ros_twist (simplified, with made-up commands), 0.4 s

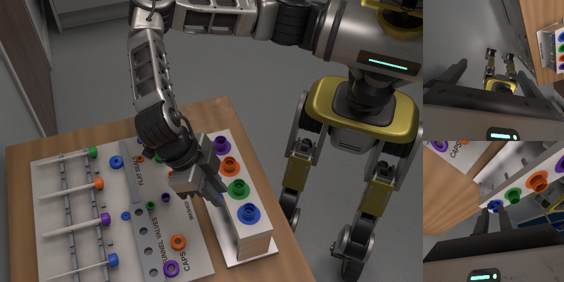R 438 -231 188, -9 49 -87, -98 -17 0, 21. L 307 149 382, 0 0 -100, 0 -100 0, 110. Base. Camera 848 -81 910, -57 -23 -79, -37 93 0

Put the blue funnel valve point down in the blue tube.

right_twist: {linear: {x: -0.017, y: 0.050, z: -0.001}, angular: {x: 0.00, y: 0.00, z: 0.00}}
right_gripper: {position: 0.019}
left_twist: {linear: {x: 0.000, y: 0.000, z: 0.000}, angular: {x: 0.00, y: 0.00, z: 0.00}}
left_gripper: {position: 0.110}
cmd_vel: {linear: {x: 0.000, y: 0.000}, angular: {z: 0.000}}
